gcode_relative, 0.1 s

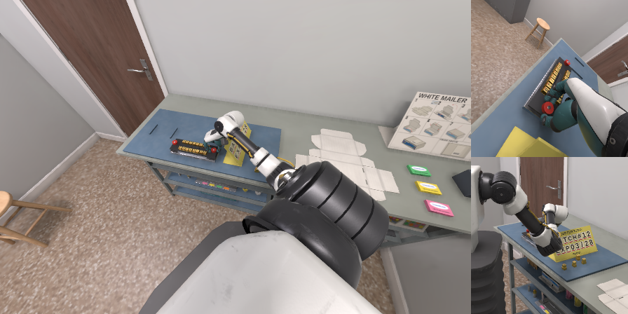R 487 -354 919, 0 0 -100, 82 57 0, 28, tips 15 25 124, 24 68 125, 6 68 125, -10 40 66, -21 39 60. Base. Head -46 53. Camera 42 -59 1548, 42 -43 -80, -72 -70 0

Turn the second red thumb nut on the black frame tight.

G91 G1 X0.4 Y-0.7 Z0.0 A-0.3 B0.1 C10.2 S27.6
